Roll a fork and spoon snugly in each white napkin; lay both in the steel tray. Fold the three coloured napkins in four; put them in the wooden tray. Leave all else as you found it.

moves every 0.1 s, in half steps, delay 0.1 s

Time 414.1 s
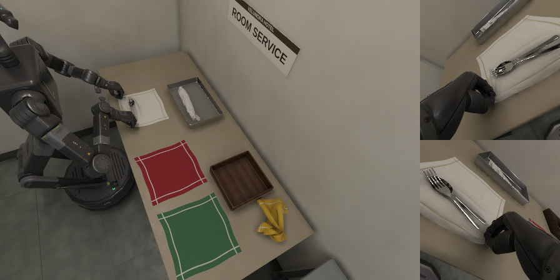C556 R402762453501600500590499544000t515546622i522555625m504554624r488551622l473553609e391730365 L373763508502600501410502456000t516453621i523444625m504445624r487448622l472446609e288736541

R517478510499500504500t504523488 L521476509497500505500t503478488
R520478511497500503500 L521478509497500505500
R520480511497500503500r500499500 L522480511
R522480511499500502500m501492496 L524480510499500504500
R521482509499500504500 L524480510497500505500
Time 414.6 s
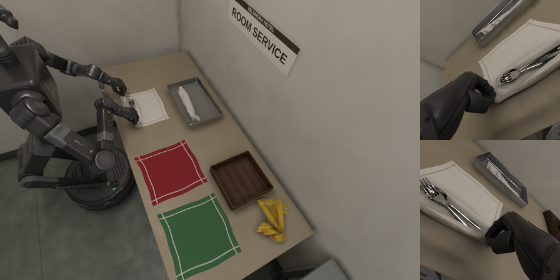C556 R406757456498600499590503544000t513546621i519556625m503554625r488550622l473552609e394728370 L378757510498600500410498456000t516452621i523445625m504445625r487449622l472447609e296736542

R521482509 L524482512
R522484511499500502500 L524484512499500502500
R520484511497500503500 L525484510499500504500
R520482511 L524484510497500505500
R522482511499500502500 L524484512
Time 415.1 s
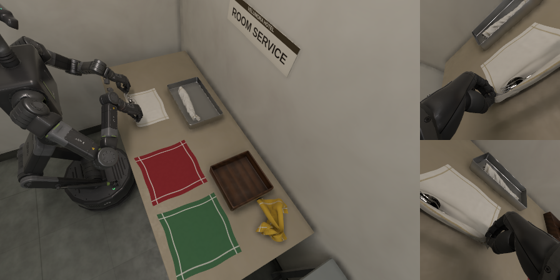C556 R412753458494600497590506544000t513546621i519556625m503554625r488550621l473552609e398726374 L385753513495600498410494456000t516452621i523445625m504445625r487449622l472447609e304734542

R519484509499500504500 L522484511499500502500
R516486506 L519486507499500502500
R512486505499500502500 L514488506499500502500
R507490504 L510490506
R503492503 L505492505
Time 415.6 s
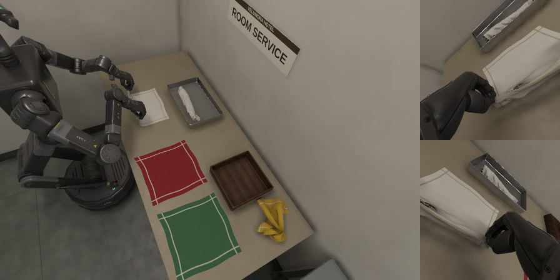C556 R416749461492600496589509544000t513546621i519556625m503554625r488550621l473552609e400724377 L390749515491600496411491456000t516452621i523445625m504445625r487449622l472447609e310733542

hold
L499498498
R499498498
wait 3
R498500499 L496498499
hold
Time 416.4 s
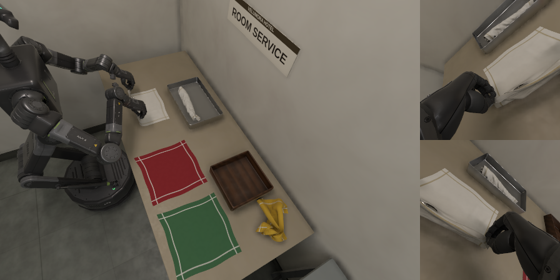C556 R417748461491600496589510544000t513546621i519556625m503554625r488550621l473552609e401724378 L391748516491600496411491456000t516452621i523445625m504445625r487449622l472447609e311732542

R498498499
hold
hold
R502496499 L502496499
R502492501 L504494501
R505488503e509490504 L507490502
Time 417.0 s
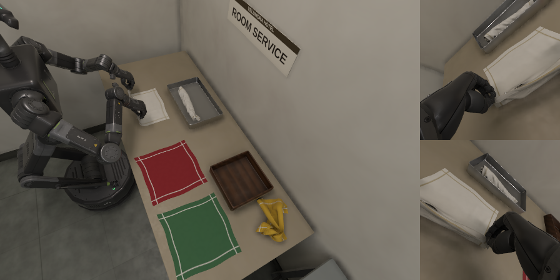C556 R417748461491600496589510544000t513546621i519556625m503554625r488550621l473552609e401724378 L391748516491600496411491456000t516452621i523445625m504445625r487449622l472447609e311732542

R507486504 L507486502
R510486506 L509482504
R512484507 L512482505
R512482505 L512482505
R510482506502500499500 L509482504
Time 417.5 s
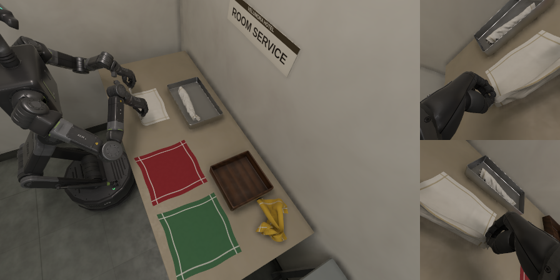C556 R420744463491600495589510544000t513546621i519556625m503554625r488550621l473552609e403722379 L394745517491600496411490456000t516452621i523445625m504445625r487449622l472447609e314731543

R508484506 L509482504
R507486504 L507486502
R507488502 L505488503
R504492501 L504490501
R500494500499500498500
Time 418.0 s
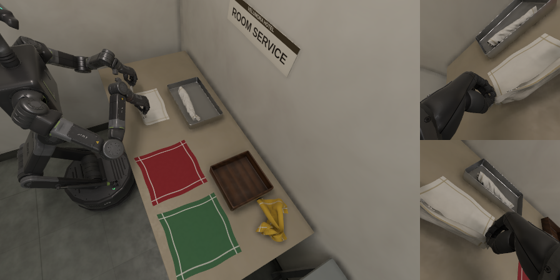C556 R422741464491600496589509544000t513546621i519556625m503554625r488550621l473552609e405720381 L396741518491600496411490456000t516452621i523445625m504445625r487449622l472447609e317729543

hold
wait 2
L498498501
hold
hold
R504500501 L502500501
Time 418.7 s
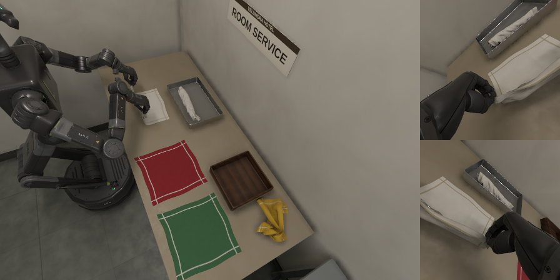C556 R422741464492600496589509544000t513546621i519556625m503554625r488550621l473552609e405720381 L396741518491600496411490456000t516452621i523445625m504445625r487449622l472447609e318729543

R509500504 L507500504
R514502506501500502500 L514502506e507492504
R519506509499500502500 L519504509499502502500
R524510510499500502500 L524510512
R526514512499500502500 L526514512499500502500
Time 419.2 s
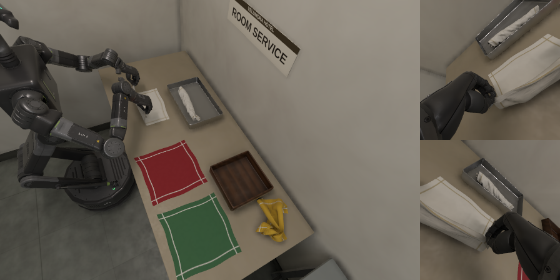C556 R426742466491599495589510544000t513546621i519556625m503554625r488550621l473552609e405720383 L400742520490599495410489457000t516452621i523445625m504445625r487449622l472447609e319728543

R526518512499502502500 L524518512
R522522511499502502500 L522520511499500502500
R519524509499500502500 L519524509
R519526507 L519524509
R516528506501500502500 L517528508499500502500
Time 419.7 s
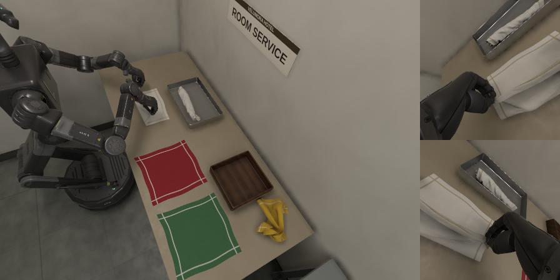C556 R433748469488599494589513543000t513546621i519556625m503554625r488550621l473552609e405720386 L406748523488599494411487457000t516452621i523445625m504445625r487449622l472447609e322728542

R514530506499500502500 L514530506
R510532506499500502500 L510530506499500502500
R507532504499500502500 L507530504
R507530502 L505528503
R504524501501500502500 L502526501501500502500
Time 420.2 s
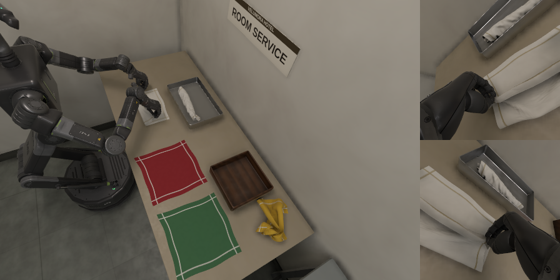C556 R436757470486599493589516543000t513546621i519556625m503554625r488550621l473552609e404722387 L410757525486599493411484457000t516452621i523445625m504445625r487449622l472447609e323729540

R502518499501500502500 L500520500
R499514498 L500514500
L500506500
R498500501
hold
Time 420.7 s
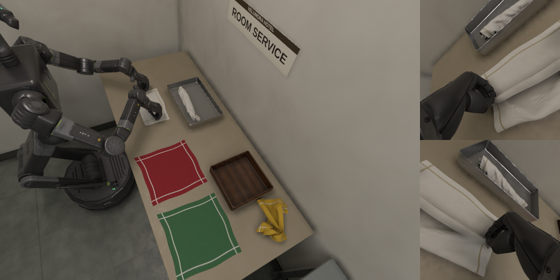C556 R436761470485599493589517543000t513546621i519556625m503554625r488550621l473552609e403723387 L410761525485599493411483457000t516452621i523445625m504445625r487449622l472447609e322730539

hold
L498498499498500501500
R500498500t505521489i501484493m501493496r500501500 L500498500t503481490i497514494m501507497l500499500
R502498499t504510496i501491497m501497499r500504500l499504500 L502498501t501492496i497508497m500503498r500496500l500496500
R504496501t502494501i501500499m501503500r500508500l499508500 L504496501t500508502i498499500m500497500r500492500l500493500
R505494503t501483503i500509500m501510500r500512500l500511500 L505494503t500519503i499491501m500490501r501490500l500490500
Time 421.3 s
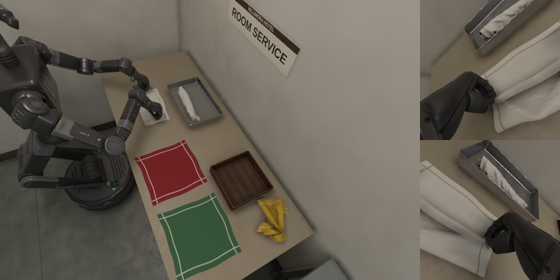C556 R437761470485599493589517543000t514546622i521556625m503555625r488551621l473553609e403723387 L410761525484598492411483457000t516452621i523445625m504445625r487448622l472446609e322730539

R505490503t501486503i500505500m500505500r500507500l500506500 L505490503t500516504i499494501m500495501r500493500l500494500
R505486503t500485502i500509501m500508501r500509500l500507500 L505484503t500515502i499491501m500492501r500491500l500493500
R504482501t500495500i500503500m500503500r500504500l500505500 L504480501t500505500i499497500m500498500r500496500
R504478501t500492500i500508500m500508500r500509500l501509500 L504478501t500507500i500493500m500493500r500492500l500491500
R504476501t500492500i500509500m500509500r500510500l500510500 L504476501t500508500i500491500m500491500r500491500l500490500
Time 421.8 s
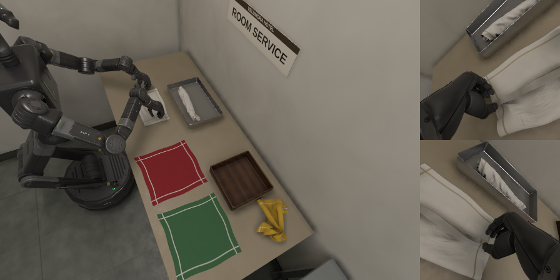C556 R438759471484599493589517543021t515529624i521564625m504564625r488564621l472565609e404722389 L412758526484598492411483457021t515472625i521435626m504435626r488435622l472434609e324728539

R502478501500496500500r500508500l500508500e511484501 L506476500500504500500
R502480501500488500500 L509478502499512498500
R507478502504476499500 L511478503500524494500
R509480502506468498500 L513480503500534492500
R511482501505464496500 L513482503498538494500
